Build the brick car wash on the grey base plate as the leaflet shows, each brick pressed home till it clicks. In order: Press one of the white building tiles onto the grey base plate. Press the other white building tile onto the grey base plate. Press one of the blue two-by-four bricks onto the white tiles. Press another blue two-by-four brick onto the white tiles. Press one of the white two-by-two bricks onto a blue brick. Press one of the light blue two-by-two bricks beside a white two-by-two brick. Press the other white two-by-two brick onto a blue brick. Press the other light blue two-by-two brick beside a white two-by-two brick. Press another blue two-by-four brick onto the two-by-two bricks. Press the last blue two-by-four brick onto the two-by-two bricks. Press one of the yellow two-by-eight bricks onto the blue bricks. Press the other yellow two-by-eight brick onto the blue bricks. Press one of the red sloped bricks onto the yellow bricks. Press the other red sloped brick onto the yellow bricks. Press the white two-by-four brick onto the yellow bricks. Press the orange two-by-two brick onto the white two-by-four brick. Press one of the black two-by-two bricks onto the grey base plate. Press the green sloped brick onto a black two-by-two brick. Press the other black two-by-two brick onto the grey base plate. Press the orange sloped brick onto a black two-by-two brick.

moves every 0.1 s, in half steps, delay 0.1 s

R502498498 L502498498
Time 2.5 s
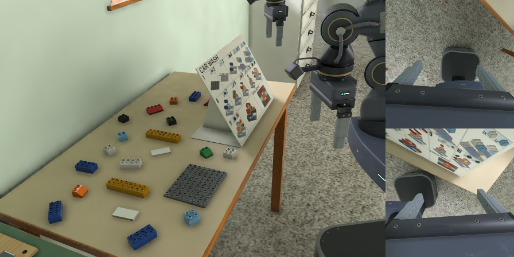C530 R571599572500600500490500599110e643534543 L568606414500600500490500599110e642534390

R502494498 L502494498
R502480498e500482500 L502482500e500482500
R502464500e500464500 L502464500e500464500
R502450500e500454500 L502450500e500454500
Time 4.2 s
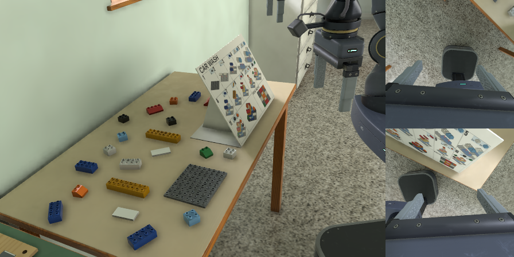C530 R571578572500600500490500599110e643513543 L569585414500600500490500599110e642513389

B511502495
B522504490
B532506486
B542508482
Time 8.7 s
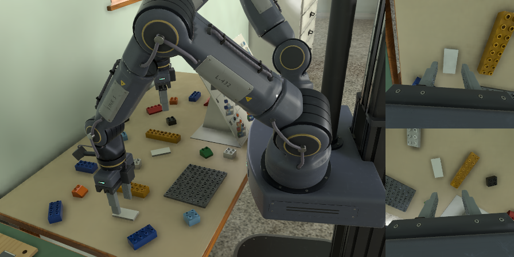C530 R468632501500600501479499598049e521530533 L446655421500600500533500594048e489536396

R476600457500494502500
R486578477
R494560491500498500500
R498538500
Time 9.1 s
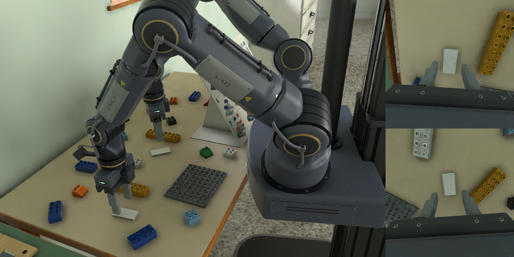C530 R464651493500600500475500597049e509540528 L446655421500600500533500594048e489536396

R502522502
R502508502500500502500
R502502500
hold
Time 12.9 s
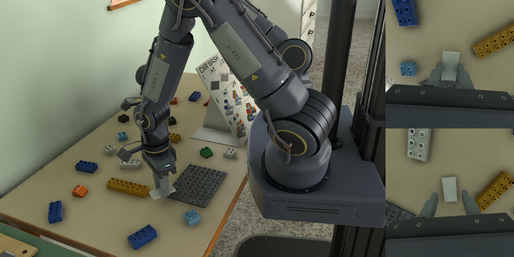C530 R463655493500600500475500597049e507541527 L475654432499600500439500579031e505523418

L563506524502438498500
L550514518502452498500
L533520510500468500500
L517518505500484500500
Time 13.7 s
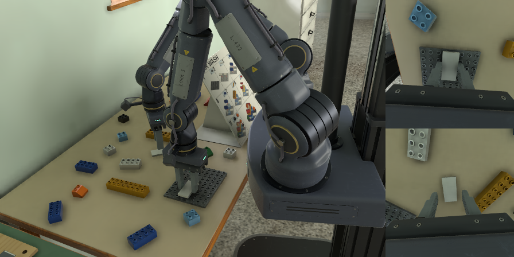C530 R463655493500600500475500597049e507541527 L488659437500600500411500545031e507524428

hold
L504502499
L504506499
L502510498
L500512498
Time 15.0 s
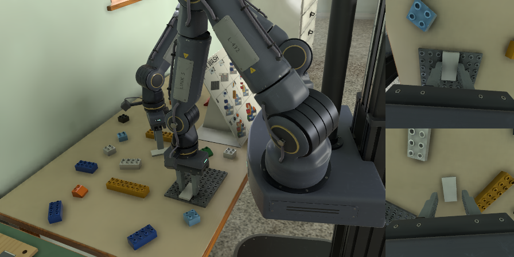C530 R464655493500600500475500597049e507541527 L488661437499600500411500545031e506526429

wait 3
L502504500
L502500500500500500510
L502498500500500500507
hold
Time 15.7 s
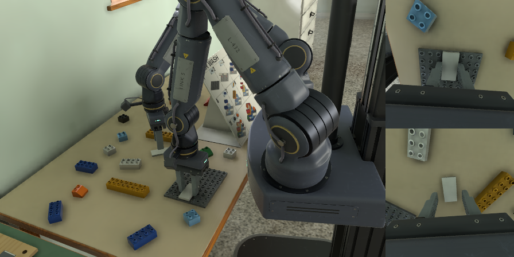C530 R463655493500600500475500597049e507541527 L488661437499600500411500545031e506526430

hold
hold
hold
hold
L502490498
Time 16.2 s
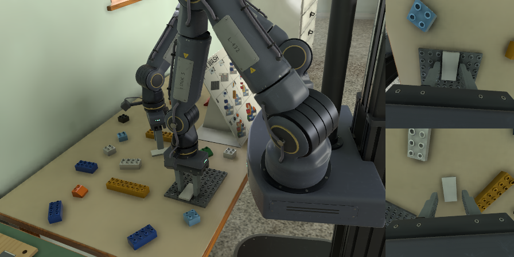C530 R463655493500600500475500597049e507541527 L488661437499600500411500545038e506526430

L502482498
L502484500
hold
hold
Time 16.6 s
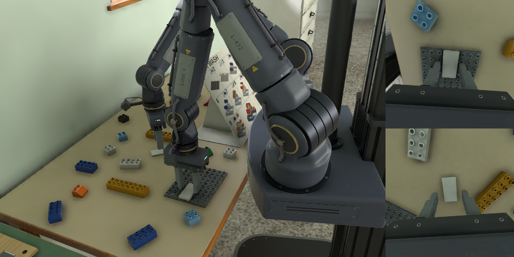C530 R463655493500600500475500597049e507541527 L489658437499600500411500545038e508524429

hold
L502500498500500500475
hold
hold
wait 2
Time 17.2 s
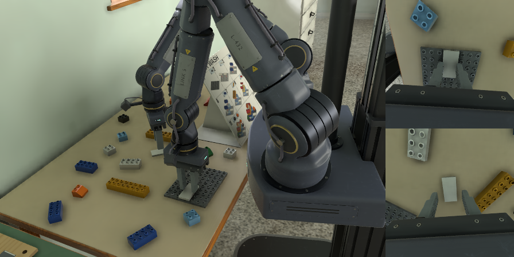C530 R463655493500600500475500597049e507541527 L489658437500600500411500545013e508524429

hold
L500502500
L500510500
L502516500
L502516498
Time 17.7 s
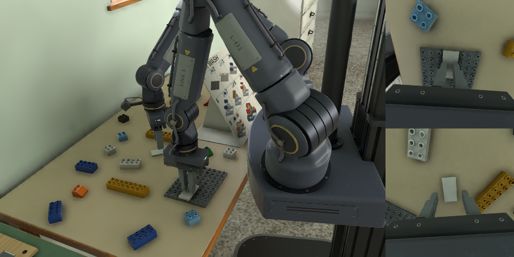C530 R463655493500600500475500597049e507541527 L488660437500600500411500545013e507525429

L502516498
L502520498
L502520498
L502522498
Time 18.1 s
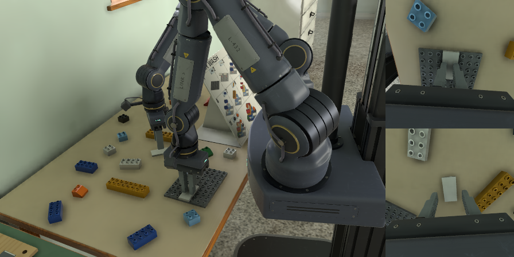C530 R464655493500600500475500597049e507541527 L488661437499600500411500545013e506526430

hold
hold
L502514498
L502502498
L502494498
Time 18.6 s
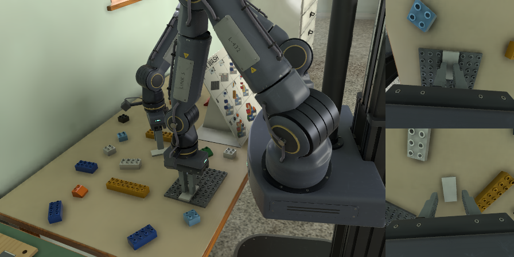C530 R463655493500600500475500597049e507542527 L488661437500600500411500545013e506526430

hold
hold
L502498500
L502498500
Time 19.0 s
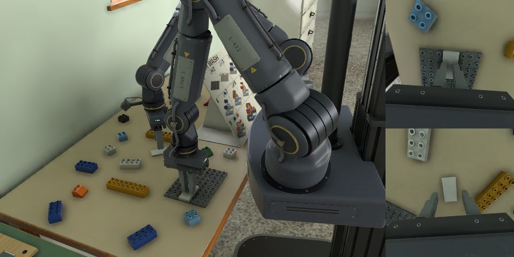C530 R463655493500600500475500597049e508541528 L488660437500600500411500545013e507525429

R502510500
R502528500
R502538500
R502534500
R502524500
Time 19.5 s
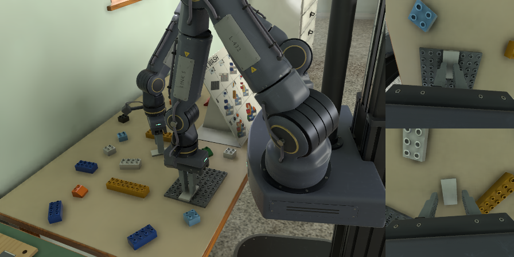C530 R463661493500600500475500597049e504545526 L488660437500600500411500545013e507525429

R502514498
R500506498500500500460
R500500500500500500460
R502500500500500500460
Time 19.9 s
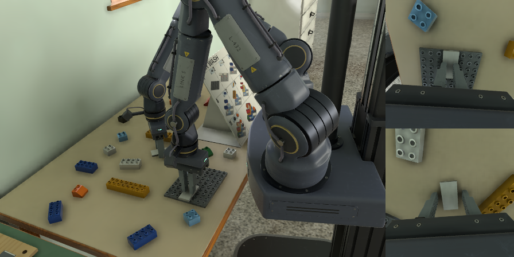C530 R463664493500600500475500597048e503546526 L489660437500600500411500545013e507525429

R502498498500500500460
R502500498
hold
L496490501500504500500
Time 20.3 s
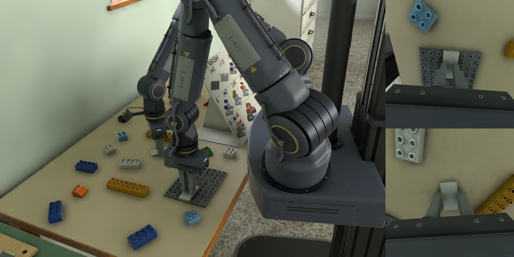C530 R463663493500600500475500597031e503546526 L489660437500600500411500545013e507525429

L484476507498512502500
L464462518498526502500e517484487
L440454527495540503500e510488481
L423452532495552505535e501494484
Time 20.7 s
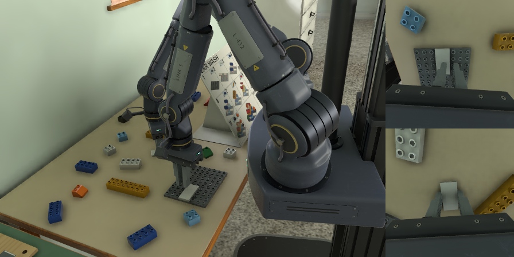C530 R463663493500600500475500597031e503546526 L481653440498600498420500560013e510522427

L413452538495560507500
L411454540495562507500
L409458539495560507500
R507492495500498500500 L406460543495562507500
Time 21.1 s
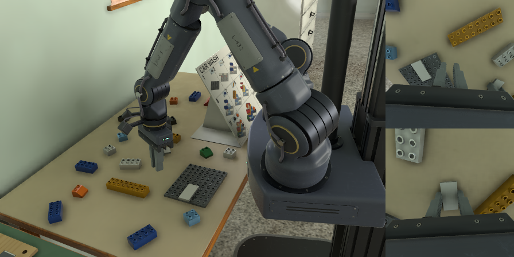C530 R463663493500600500475500597031e503546526 L462643448492600496453500588029e508523425

R515480487500492500500 L410464542497562507500
R530470469500480500500 L408464543498564510500
R550466451500466500500e516474491 L409466541500562510500
R567468436500454500500e516474483 L410472542500560508500
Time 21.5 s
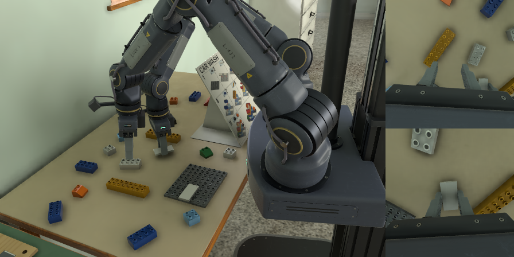C530 R470658487500600500462500592031e506541525 L442636458485599499497500600048e500528423

R575474429500450500500e511476474 L419478539500556508500
R578480423500448500500e506480467 L432488534502548509500
R580486422500444500500 L450500525503536507500
R578494423500446498500 L471510515501522504500
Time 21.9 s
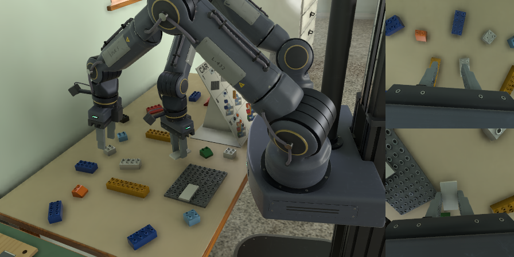C530 R485654472499600500430500571031e508537518 L428634464482598506531500595048e492535421

R575500427500450498500 L488512508
R562508443500460500500 L500510502
R544516462500472500500
R527522477500484500500
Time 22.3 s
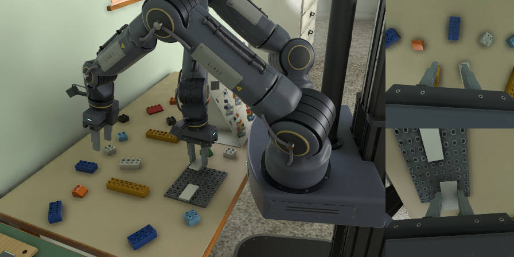C530 R498656459500600501412500547031e507536508 L426636466481598507536500593048e490537422

R510518490498494500500
R503510496
R500504500
hold
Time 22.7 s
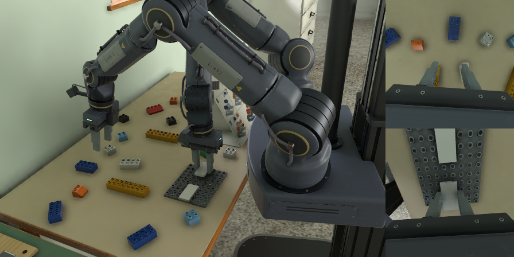C530 R499659458500600500410500545031e505538506 L426636466481598507535500594048e491537422

hold
hold
R502502502502500500500
R500506502
R500510500
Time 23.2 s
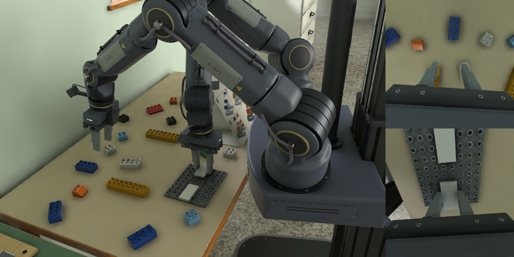C530 R499659458500600500411500545031e505538505 L426636466481598507535500594048e491537422

R500512500
R502508498
R505500497
R506500501
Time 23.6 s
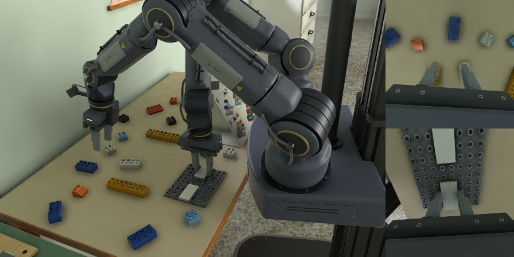C530 R499661458500600501411500545031e504539504 L426636466481598507535500594048e491537422

R503498507
R498500502
R497500495
R501504494
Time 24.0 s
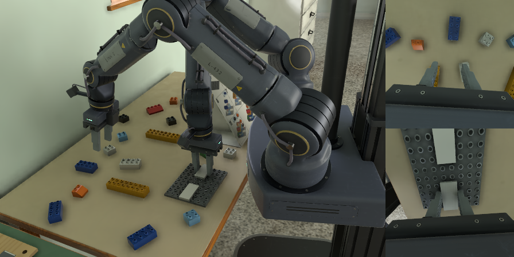C530 R499661458500600500411500545031e504539504 L426636466481598507535500594048e491537422

R504506501
hold
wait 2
R504502501
R502500500502500498510
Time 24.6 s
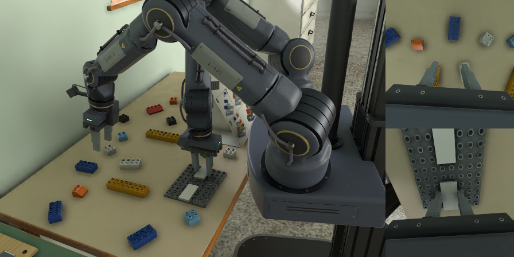C530 R499661458500600500411500545031e504539504 L426636466481598507535500594048e491537422

R502500500502500498507
hold
hold
hold
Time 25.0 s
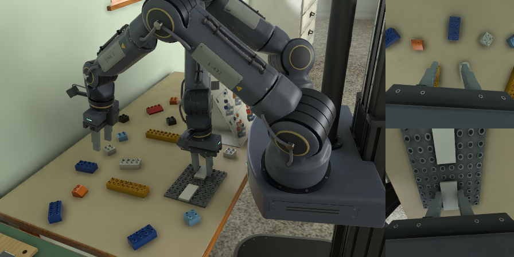C530 R499661458501600501411500545041e504540504 L426636466481598507535500594048e491537422

hold
R502498500
R502488500
R502480500
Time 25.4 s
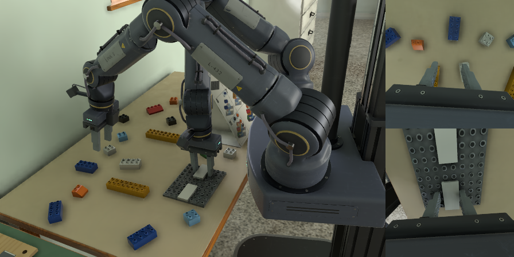C530 R499660458501600501411500545038e504539504 L426636466481598507535500594048e491537422

R502484500
hold
R502498500
R502498500500500500475
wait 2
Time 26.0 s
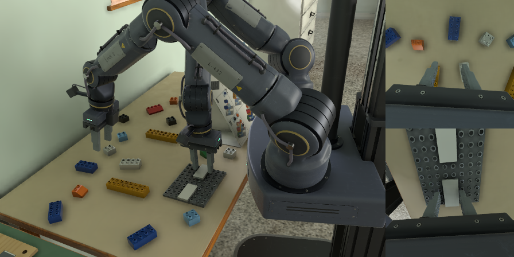C530 R499658458501600501411500545038e505538505 L426636466481598507535500594048e491537422

hold
hold
hold
hold
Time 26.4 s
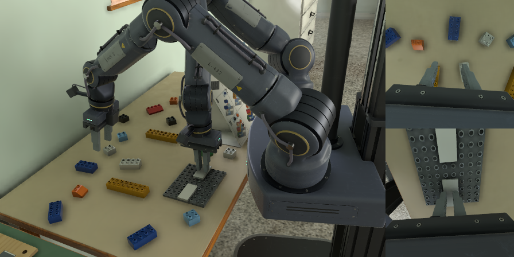C530 R499658458501600501411500545013e505538505 L426636466481598507535500594048e491537422

R502508500
R502514500
R500518498
R500516498
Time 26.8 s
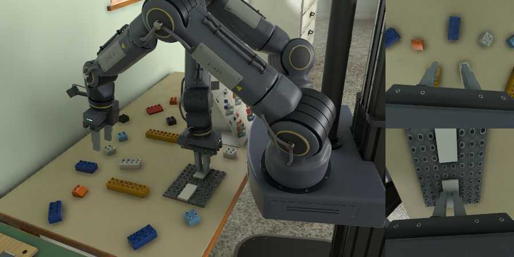C530 R499660458501600501411500545013e504539504 L426636466481598507535500594048e491537422

R500518498e489516496
R500520498e489516496
R500520498e489514494
R500522498e490514490
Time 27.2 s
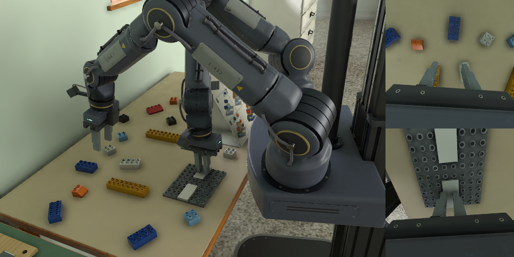C530 R499661458501600501411500545013e504540504 L426636466481598507535500594048e490537422

Re490514490
R500520498
R500508498
R500496498 L500498498
R500494498
R502494500
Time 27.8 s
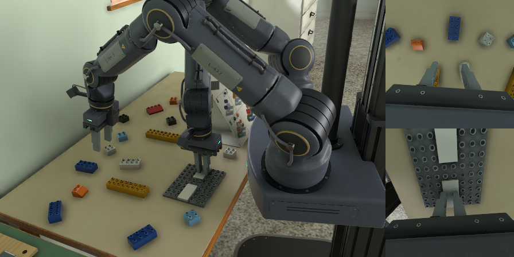C530 R499660458501600501411500545013e504539505 L426636465481598507535500594048e491537421

hold
hold
R494486509500508502500 L486500508
R483472523500518502500 L469506514
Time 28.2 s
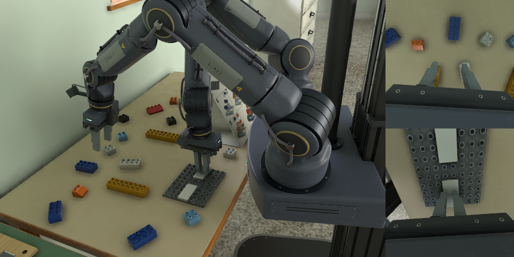C530 R499660458501600501411500545013e505538506 L426636465481598507535500594048e490537422

R465462546500534500500 L450524525
R449460564500548500535 L437544531
R439462576500558500500 L433558532
R433466583500562500500 L439562529
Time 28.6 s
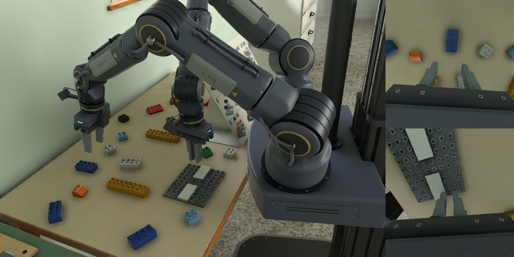C530 R490652469500600501427500568013e511534517 L414642471481598507535500594048e482552428

R433470585500564500500e524496557 L457554520
R432472587500566502500 L473542511
R430476586500566502500 L487526506
R430478586502564500500 L498516502
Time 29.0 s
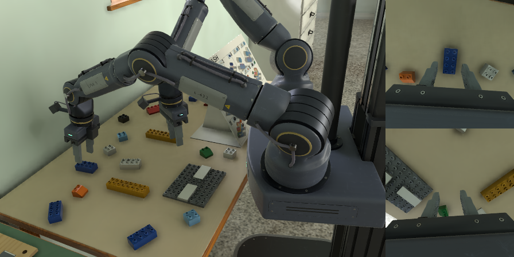C530 R475646487500600500466500594048e516533528 L406653475481598507535500594048e477564432

R433486583502562500500
R439492576500558502500 L502502498
R454504558500544502500
R470512537502528500500
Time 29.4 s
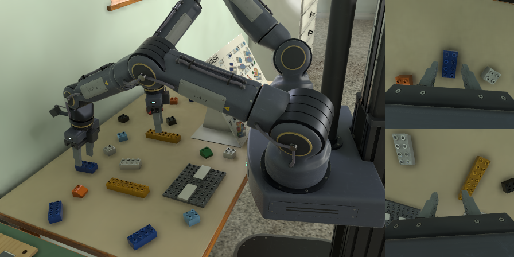C530 R462643504500600500509500600048e515535532 L405655475481598507535500594048e477565432

R484516519502516500500
R495514505
hold
hold
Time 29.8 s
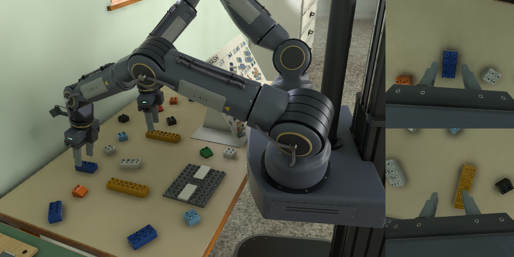C530 R459647507500600500519500598048e513537531 L405655475481598507535500594048e477565432

hold
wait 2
R503500496
hold
hold
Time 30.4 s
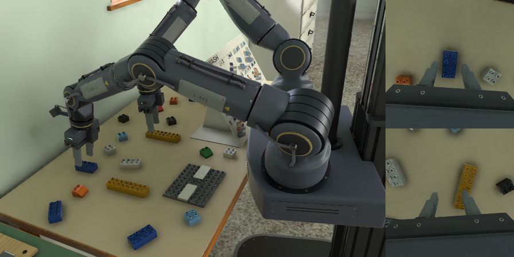C530 R459647507500600500518500598048e513537531 L405655475481598507535500594048e477565432

hold
L502514498
L504528499
L505530497500500498500
L502520498
